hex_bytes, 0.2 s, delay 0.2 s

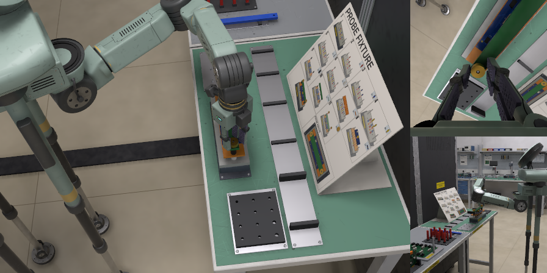R 11 991 714, 0 100 0, 75 1 66, 30. Camera 1918, -5 81 59, 100 6 0

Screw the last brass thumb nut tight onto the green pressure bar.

7FE7FD8007FD7F930BAE8
